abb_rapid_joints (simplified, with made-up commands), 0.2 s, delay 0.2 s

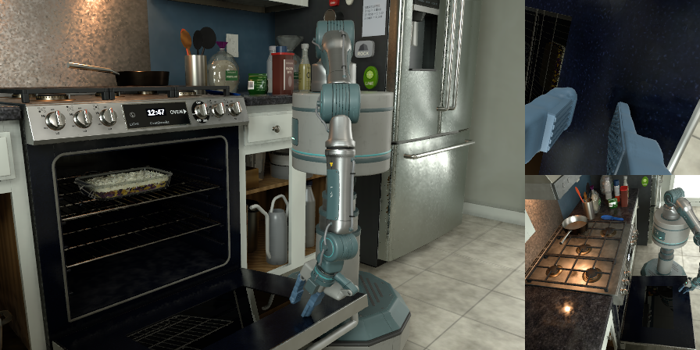R joints -85 113 57 -38 33 76, 148 391 59, 31 -31 -90, -64 64 -43, 34. Torso joints 181. Camera 247 1567 704, 2 -98 -21, -100 -2 -1
MoveAbsJ [-85.0,112.7,56.7,-37.6,33.3,75.6], v10, fine, tool0;
g_MoveTo 34.3;
Set_torso [181.0];

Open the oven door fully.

Set_torso [171.6];
